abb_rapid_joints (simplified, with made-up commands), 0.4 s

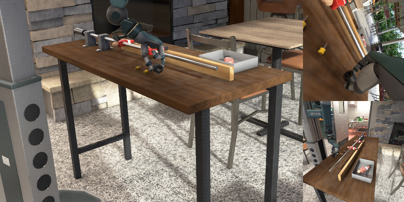R joints 53 74 118 -55 -39, 309 -352 50, -18 -39 -90, 92 -40 -1, 14, tips 15 25 124, 15 66 125, 6 44 65. Torso joints 900. Base. Camera -785 -1286 442, 70 62 -34, 65 -76 -6
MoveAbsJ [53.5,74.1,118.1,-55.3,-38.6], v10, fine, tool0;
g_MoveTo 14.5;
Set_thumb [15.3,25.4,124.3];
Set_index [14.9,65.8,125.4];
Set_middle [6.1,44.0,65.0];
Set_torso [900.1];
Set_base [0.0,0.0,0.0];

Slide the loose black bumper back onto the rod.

MoveAbsJ [60.1,71.0,105.7,-34.3,-46.1], v300, fine, tool0;
g_MoveTo 0.1;
Set_thumb [16.2,41.7,120.3];
Set_index [17.4,51.2,121.1];
Set_middle [6.1,44.0,62.8];
Set_base [-0.1,0.0,0.0];
